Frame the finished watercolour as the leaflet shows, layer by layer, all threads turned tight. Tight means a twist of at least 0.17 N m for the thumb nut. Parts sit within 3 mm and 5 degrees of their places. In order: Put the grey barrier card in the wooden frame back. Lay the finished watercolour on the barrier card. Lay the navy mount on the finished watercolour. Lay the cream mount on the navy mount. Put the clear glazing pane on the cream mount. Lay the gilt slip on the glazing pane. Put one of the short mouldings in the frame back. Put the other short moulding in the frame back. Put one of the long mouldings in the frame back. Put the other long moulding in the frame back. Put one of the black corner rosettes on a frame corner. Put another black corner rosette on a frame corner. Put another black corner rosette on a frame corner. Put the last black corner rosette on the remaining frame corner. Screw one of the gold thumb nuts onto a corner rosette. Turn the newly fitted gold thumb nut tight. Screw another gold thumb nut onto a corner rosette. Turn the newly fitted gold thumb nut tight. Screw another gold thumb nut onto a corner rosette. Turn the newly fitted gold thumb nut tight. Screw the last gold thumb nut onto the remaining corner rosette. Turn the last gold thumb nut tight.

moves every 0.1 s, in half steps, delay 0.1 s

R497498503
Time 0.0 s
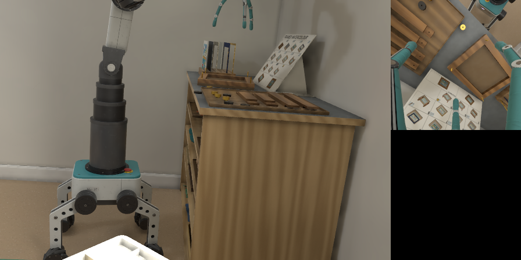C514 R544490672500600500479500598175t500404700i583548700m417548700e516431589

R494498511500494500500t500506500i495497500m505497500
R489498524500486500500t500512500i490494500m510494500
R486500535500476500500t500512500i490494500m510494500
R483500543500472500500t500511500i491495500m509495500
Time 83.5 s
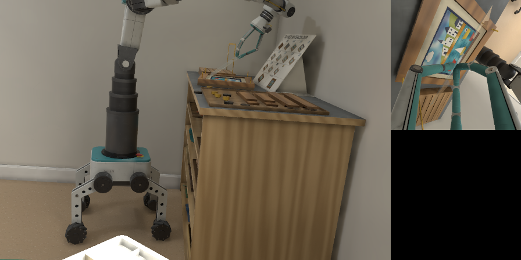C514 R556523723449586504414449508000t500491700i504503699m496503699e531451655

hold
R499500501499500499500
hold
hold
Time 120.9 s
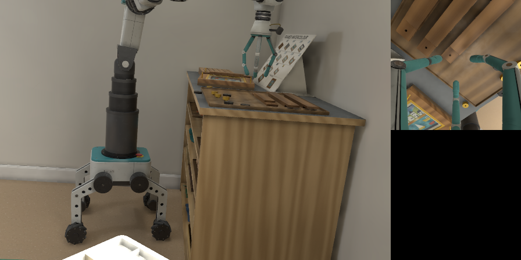C514 R565535632500600501403501474067t500460699i535521700m465520700e481463597

R512520401497530500500
R508534430499520499500
R504548455499512499500
R501550475499508499500e506504500
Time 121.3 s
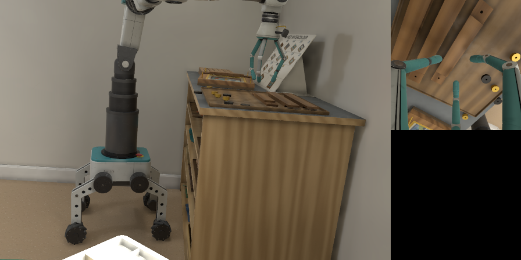C514 R567538613500600501400500492067t500460699i535521700m465520700e479465596

R499540490e507500502
R497524497
hold
R497502503
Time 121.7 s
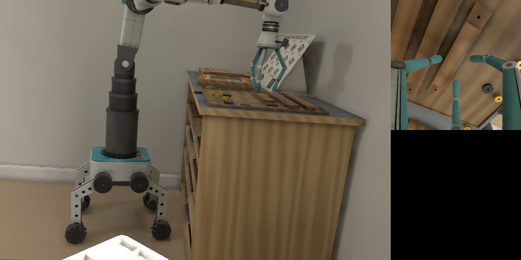C514 R568546610500600500400500496067t500460699i535521700m465520700e479465596

hold
hold
hold
R497508500
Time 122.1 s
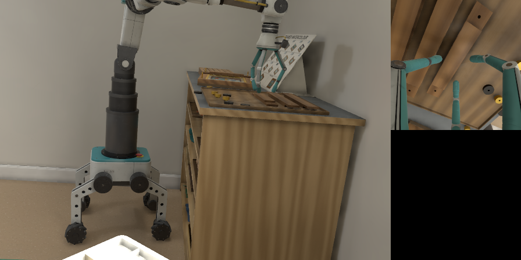C514 R568547610500600500400500496067t500460699i535521700m465520700e479465596

R499520499500498500500
R499530499
R499532501
R497526503
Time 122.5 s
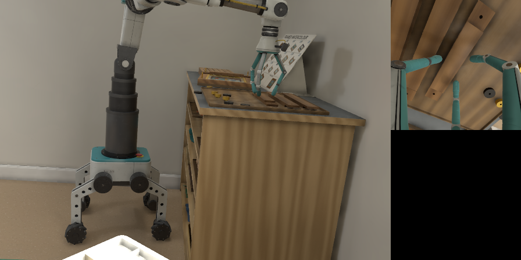C514 R568550609500600500400500495067t500460699i535521700m465520700e479466596

R496518501
R499508501500500500500
hold
R497498503
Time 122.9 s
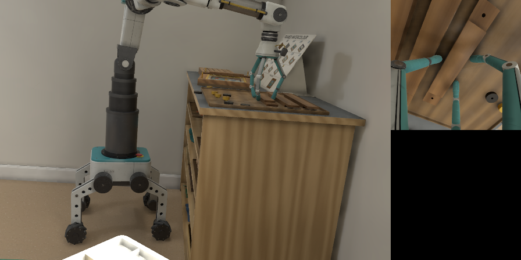C514 R568554609500600500400500495067t500460699i535521700m465520700e480466596

hold
R496496501
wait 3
R497496500
hold
hold
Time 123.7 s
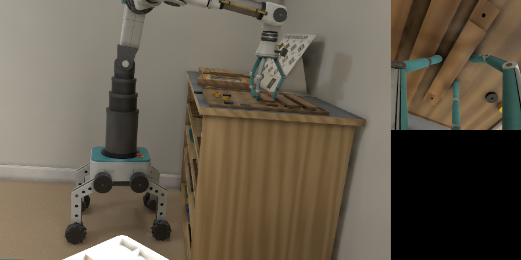C514 R568554609500600500400500495067t500460699i535521700m465520700e480466596

hold
Rt500511500i490494499m509494499
hold
Rt500509500m508495500
Rt500507500i496496500m505497500
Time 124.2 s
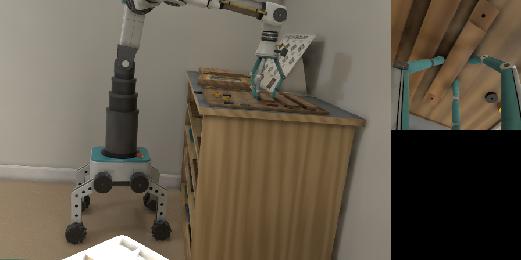C514 R568554609500600500400500495053t500467700i528517699m472517699e480466596

Rt500510499i495494500m507495500
Rt500514498i494492500m508493499
Rt500516497i493490499m508491499
R496498501t500519495i492488497m506489497
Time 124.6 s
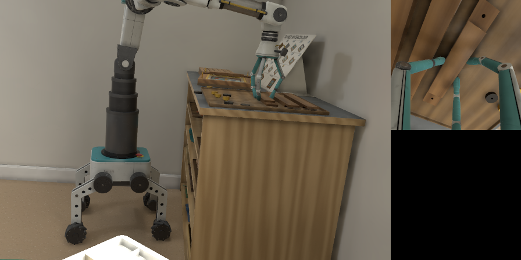C514 R568554609500600500400500495048t500468700i526517701m476516700e480466596

Rt500521494i492486496m505488496
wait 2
Rt500503499i500497499m498497500
Rt500505500i500496499m497496501
Rt500507499i500494498m497494500
R497488503t500511498i500492498m497492500
R497476503t500514498i499490499m498490500
